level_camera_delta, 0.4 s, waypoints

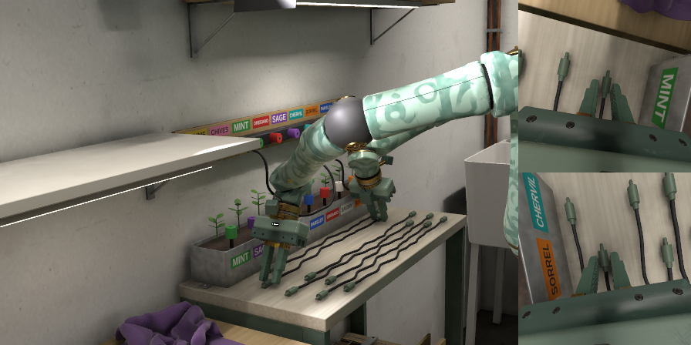R 306 485 1761, 26 89 38, 82 0 -57, 20. L 3 482 1311, -25 89 -37, -83 0 56, 20. Base. Camera 1362, -1 20 98, 100 4 0

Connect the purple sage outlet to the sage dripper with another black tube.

L500502500500500500500 B500500500
